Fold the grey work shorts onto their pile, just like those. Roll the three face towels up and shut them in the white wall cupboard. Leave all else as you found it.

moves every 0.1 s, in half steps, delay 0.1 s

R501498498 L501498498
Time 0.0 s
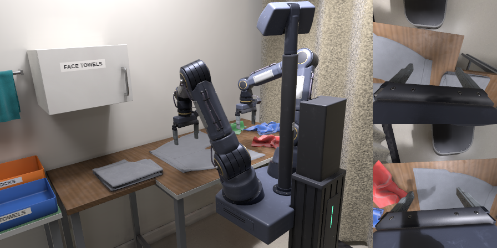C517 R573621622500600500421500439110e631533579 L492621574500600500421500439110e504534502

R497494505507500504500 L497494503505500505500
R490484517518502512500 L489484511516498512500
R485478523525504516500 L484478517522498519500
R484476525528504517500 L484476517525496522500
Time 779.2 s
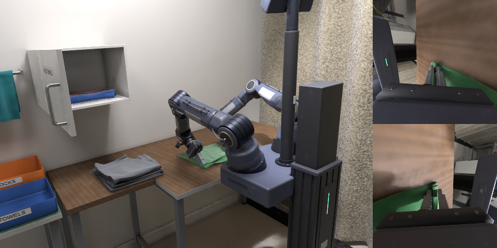C517 R564665637545565439539424447015e593574651 L513666599545565439461576553004e488573578

R503498497
hold
R500496500502500501500
R491492511510500506500
R482486524518500512500
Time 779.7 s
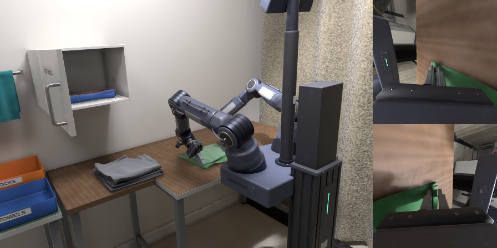C517 R565665637544567440539425446015e593573650 L513666599545566439461576553004e488573578

R484480519524500518500
R491476506527500522500
R495474495529500521500
R493472489530500521508
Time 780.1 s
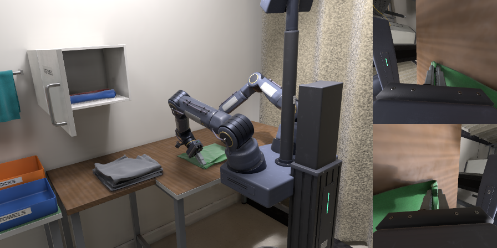C517 R562661640535581452548441435015e598560648 L513666599545565439461576553004e488573578

R494476487530500521500
R496486486530500521500
R498494486531500523500
R498498486531500523500
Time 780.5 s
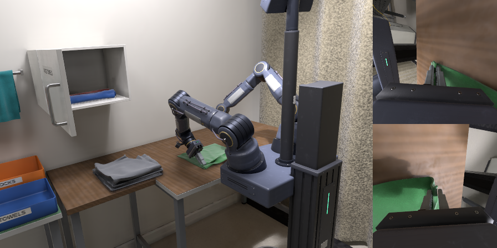C517 R560657638522594472555465425019e604546642 L513666599545565439461576553004e488573578

R502500483530500521500
R504502482529500521500
R503502481529500521500
R505502480529500521500
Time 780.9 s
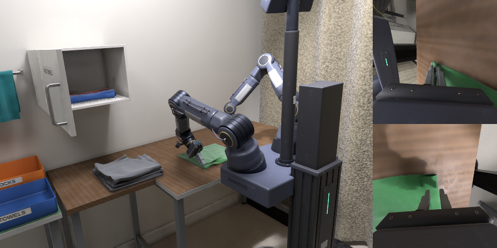C517 R561658635506600493559490420023e605536635 L513666599545565439461576553004e488573578

R502500485518500514500
R502498491
hold
hold
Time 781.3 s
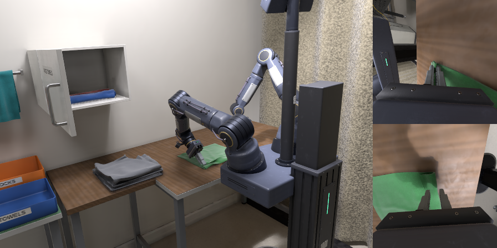C517 R561658632498600503559504419023e603533630 L513666599545566439461576553004e488573578

R502508499501496502514
R500518500502494501500
R502524499502494501500
R500522500
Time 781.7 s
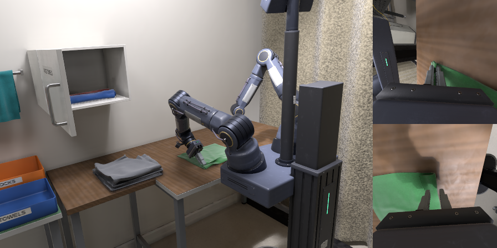C517 R561661632497600504561505421025e601534631 L513666599545566439461576553004e488573578

R502524499
R500524500
R499522498
R501520498e486516510
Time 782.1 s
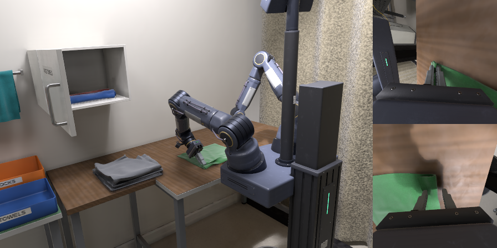C517 R561666633497600504562505422037e597537632 L513666599545566439461576553004e488573578

R501512498
R502504499500498500497
R501500498
R503500495500500500500
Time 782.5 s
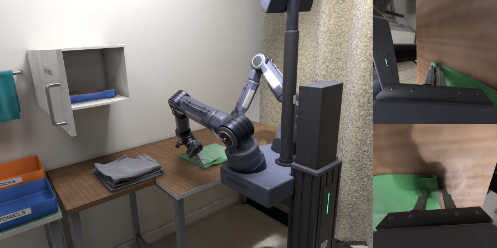C517 R561668632497600504562505422036e596538633 L513666599545566439461576553004e488573578

R505500495500502500497
R505500495
R505500495500500500497
R505500495
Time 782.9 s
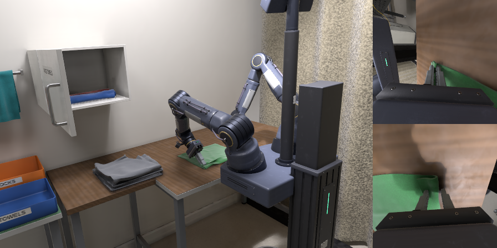C517 R561668632497600504562505422028e596538632 L513666599545566439461576553004e488573578

R505498495500500500497
R505498495
R503500495500500500497
hold
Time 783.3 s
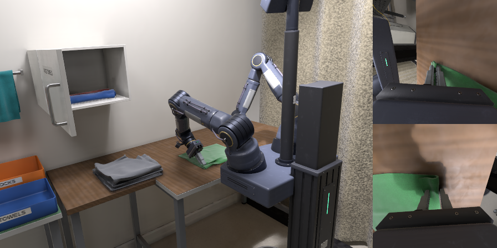C517 R562668631497600504562505422023e596537632 L513666599545566439461576553004e488573578

R501500498500500500497
hold
hold
R501498498
R501496498
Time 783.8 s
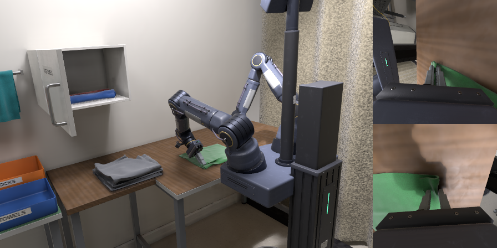C517 R562668631497600504562505422020e596537632 L513666599545566439461576553004e488573578

hold
L501498498
R503498495 L503498495
R504498493 L506498492
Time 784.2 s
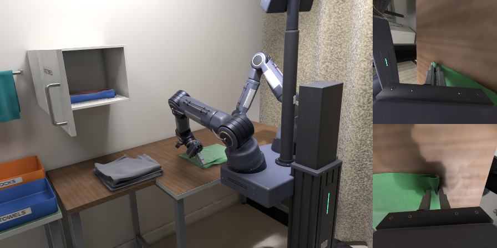C517 R562667631497600504562505422020e596537631 L513666599545566439461576553004e488573578

R506498492 L508498490
R506498492 L508498490
R506498490 L506498492
R506500490 L506498492
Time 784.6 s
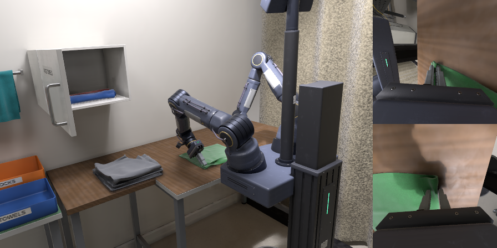C517 R563667629497600504562505422020e596536630 L514666598544566439461575553004e487572578

R506500492
hold
hold
R500498500
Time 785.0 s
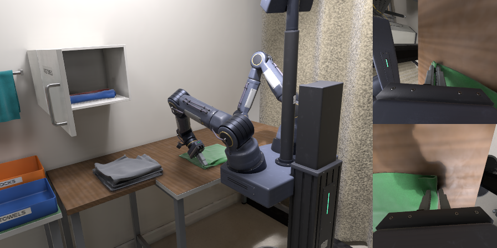C517 R564667628497600504562505422020e595536630 L515666597545566439461576553004e487571577

L501500498
hold
R502504499
R501508498502500501497
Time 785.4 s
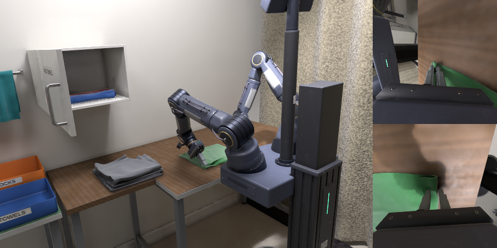C517 R564667629497600504562505422020e595536630 L515666597545566439461576553004e487571577

hold
R501502498503500503500
R502500499503500503500
R501500498505500503500
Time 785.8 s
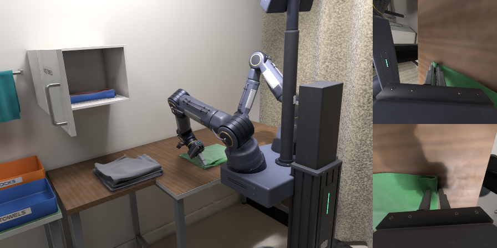C517 R564668629495600506562508422017e592535627 L515666597545566439461576553004e487571577

R501500498502500501497
hold
R502500499500500500497
hold
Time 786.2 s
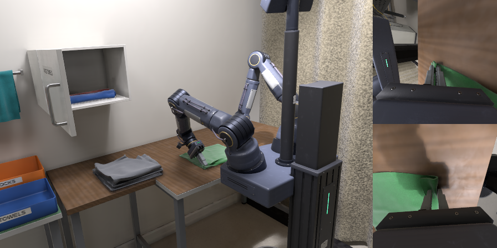C517 R564668628494600507562510422011e591535626 L515666597545566439461576553004e487571577

R501502498500500500497
hold
R502500499500500500497
hold
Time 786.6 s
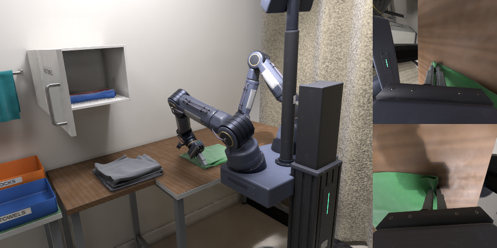C517 R564668628494600507562510422005e591535626 L515666597545566439461576553004e487571577

hold
hold
L501498498500500500511
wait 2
L500498500
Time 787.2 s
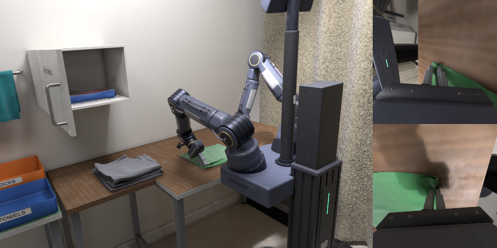C517 R564668628494600507562510422005e591535626 L515665597545565439461576553015e487571577

L502498499
L503494495502500499500
L504494493
L503496495
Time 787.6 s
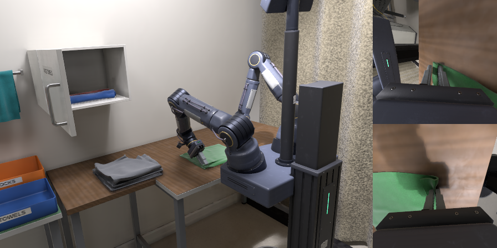C517 R564668628494600507562510422005e591535626 L515665596545566440461575553015e487570577

hold
hold
L497496505503500503500
L487492520510500508500
L482486526516500512500
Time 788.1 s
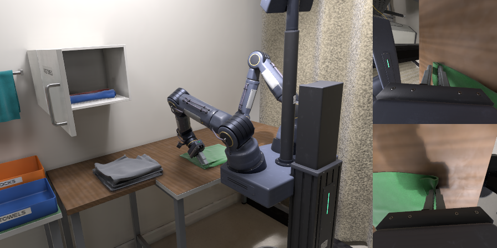C517 R564668628494600507562510422005e591535626 L515664597544567440460574554015e487569576

L487484520521500515500
L498482509523500517500
L505476505526500518500
L509474502526500518500
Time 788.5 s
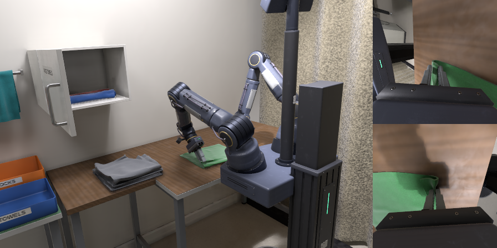C517 R564668628494600507562510422005e591535626 L512661601536580451453560564015e488558572

L513476501528500519500
L515482500528500519508
L515490500526500520500
L512496499526500520500
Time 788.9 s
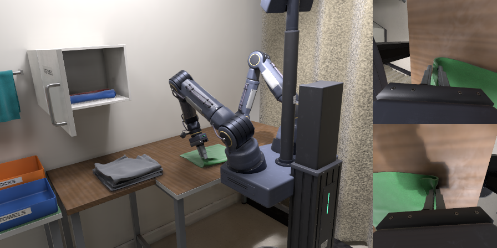C517 R564668628494600507562510422005e591535626 L515657601524592468446540574015e493545566

L512500497526500520500
L515502494528500519500
L516502491528500519500
L516500491528500519500
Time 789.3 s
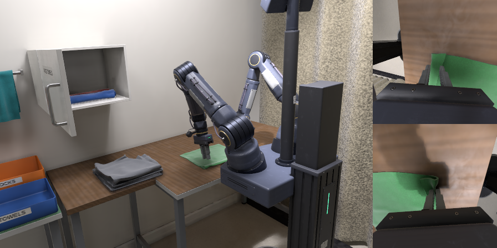C517 R564668628494600507562510422005e591535626 L517658601510599486442517580023e499536563

L516500489526500520500
L516500489521500515500
hold
hold
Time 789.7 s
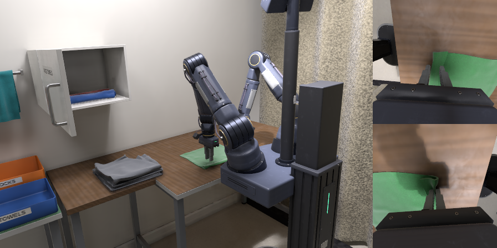C517 R564668628494600507562510422005e591535626 L520658599498600503441497581023e509530563

hold
hold
L502510501502504501500
L503520503503508503500
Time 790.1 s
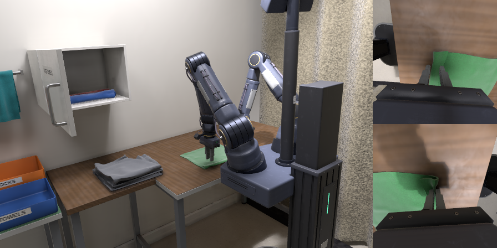C517 R564668628494600507562510422005e591535626 L520658599498600503441496581023e510530564

L502524501503510503500
L500522500
L502524499
L500524500
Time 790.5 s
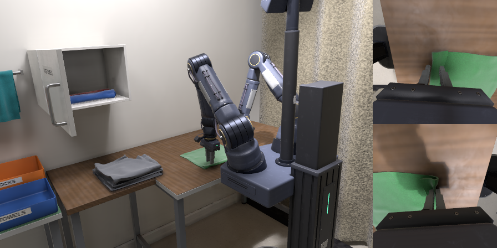C517 R564668628494600507562510422005e591535626 L520663600497600505445494583023e512533569

L500524500500502500500
L498522501
L500514500
L500504500502500501497
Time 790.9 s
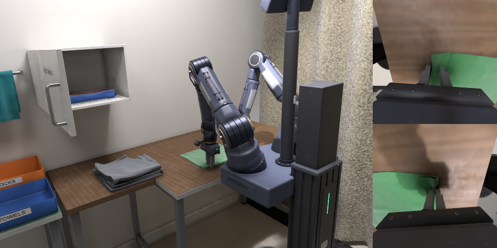C517 R564668628494600507562510422005e591535626 L520668600497600505446494584023e513536572

hold
L502502499502500501500
L501502498503500503497
L501500498505500503500
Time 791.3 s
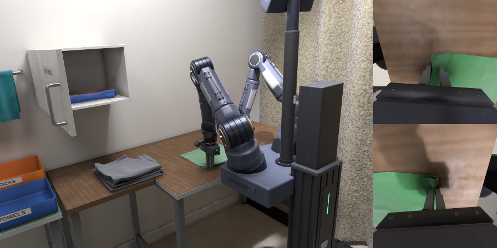C517 R564668628494600507562510422005e591535626 L520668600496600507446492584018e516535573

L501500498502500501497
hold
L501500498500500500497
hold
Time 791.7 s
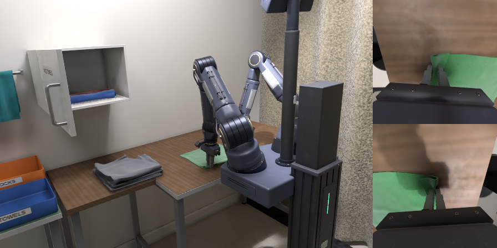C517 R564668628494600507562510422005e591535626 L520668600495600508446490584013e518535574

L501500498500500500497
hold
L501500498500500500497
hold
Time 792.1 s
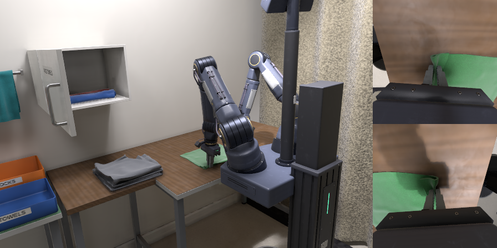C517 R564668628494600507562510422005e591535626 L520668600495600508446490584006e518534574

hold
R501498502492506492500 L499498498488500493500
R501492502481510484500 L498492501478500487497
R499490502472512481500 L495488504472498483500
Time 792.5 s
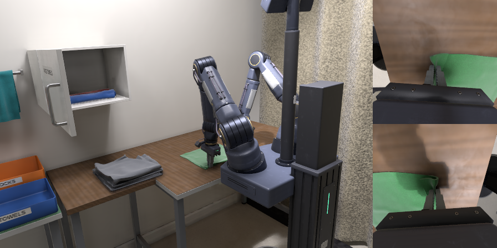C517 R564667629497600504560505420005e597537632 L520668600497600503446496584004e508537571

R500488500472510481500 L498488501472500483500
R500490500472508481500 L498488501472500481500
R499490502472506481500 L498490501472500481500
R499492502470502481500 L497490503472500481507
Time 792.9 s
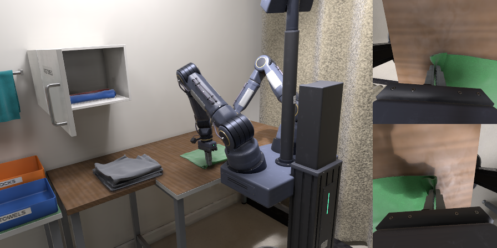C517 R564665629511598484554481418005e603545641 L520665601510598484447519582004e496545569

R497490505471500483500 L499492502470500481500
R497490505472500483500 L497492505470500481500
R497490505472500481500 L497492505471500483500
R497492505470500481500 L497490505472500481500
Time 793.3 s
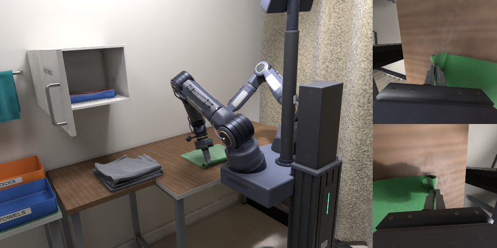C517 R563664631523591465549458424004e602554647 L519664602523590464451543576005e491554572

R497492505471500483500 L497490505472500481500
R497492505472500483500 L497492503472500483500
R497492505472500481500 L497492503471500483500
R497494505472500481500 L497494505471500483500
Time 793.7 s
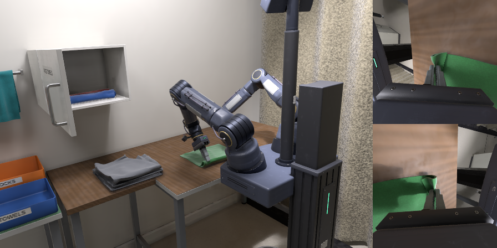C517 R562662632534578447542437435004e598565650 L518662603535578447458563565005e490565577

R497494505472500481500 L495494505470500481500
R497494505470500481500 L497496503470500481500
R497496505471500483500 L497496503472500483500
R498498507475500484500 L495498505475500484500
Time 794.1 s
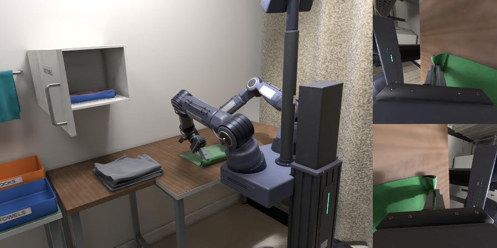C517 R561661634543560433532420450004e592578651 L517661605544560433467580550005e492579583

R496500507482500486500 L494500508480500487500
R494506510494500493500 L492506510493500496500
R492512515505500503500 L491512513505502503500
R490514517513500509500 L492514515513502509500
